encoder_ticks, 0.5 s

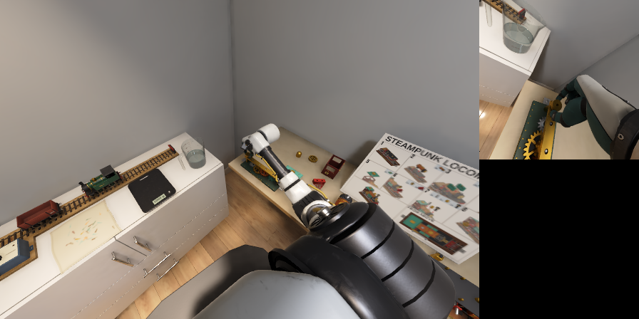R joints 14 31 94 30 -69 3, 513 -413 70, 1 0 -100, 100 -2 1, 13, tips 15 27 124, 15 66 126, 6 44 74, -10 40 66, -21 39 60. Torso joints 435. Base. Head -34 48. Camera 57 -50 677, 55 -38 -75, -57 -82 0
2204,2406,3114,2384,1261,2084,13,15,27,124,15,66,126,6,44,74,-10,40,66,-21,39,60,435,0,0,2048,1656,2594

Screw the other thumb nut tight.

2203,2401,3119,2368,1257,2105,0,19,61,111,22,29,109,6,44,71,-10,40,63,-21,39,57,435,0,0,2048,1656,2594
